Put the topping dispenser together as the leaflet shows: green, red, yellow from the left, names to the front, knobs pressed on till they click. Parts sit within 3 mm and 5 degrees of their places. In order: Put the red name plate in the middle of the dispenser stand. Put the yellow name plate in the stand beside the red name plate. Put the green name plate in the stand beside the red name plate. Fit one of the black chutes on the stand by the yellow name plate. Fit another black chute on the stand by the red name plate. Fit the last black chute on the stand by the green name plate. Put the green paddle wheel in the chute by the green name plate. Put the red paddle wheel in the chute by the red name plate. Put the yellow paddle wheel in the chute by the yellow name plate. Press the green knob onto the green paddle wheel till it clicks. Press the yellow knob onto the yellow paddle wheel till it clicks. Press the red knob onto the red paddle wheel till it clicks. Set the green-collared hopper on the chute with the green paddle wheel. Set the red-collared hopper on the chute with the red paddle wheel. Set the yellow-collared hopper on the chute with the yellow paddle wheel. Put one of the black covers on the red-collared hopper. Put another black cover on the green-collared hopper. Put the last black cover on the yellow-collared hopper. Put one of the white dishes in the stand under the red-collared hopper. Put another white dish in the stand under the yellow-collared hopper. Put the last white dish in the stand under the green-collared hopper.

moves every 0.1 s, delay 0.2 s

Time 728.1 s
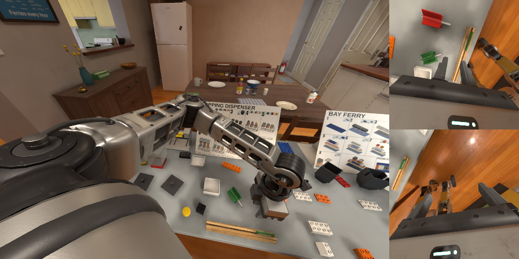C538 R586583224500600500570500429110e605529154 L553619292500600500484500401030e494549336 E545538

L510518487
L504514496
L500508500
hold
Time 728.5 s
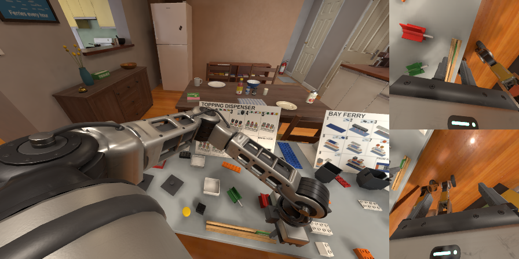C538 R586583224500600500570500429110e605529154 L560627283500600500484500401030e505555328 E545538

L500500501
hold
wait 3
L500504500
L500509500
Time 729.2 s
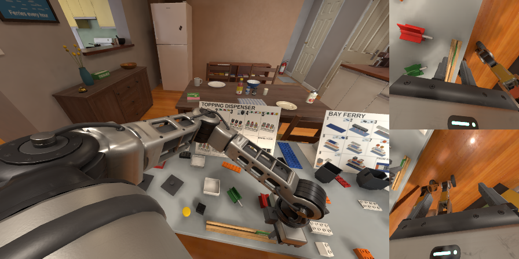C538 R586583224500600500570500429110e605529154 L560628284500600500484500401030e505556328 E545538

L499516500500499500500
L499521500
L500518499
L500511500
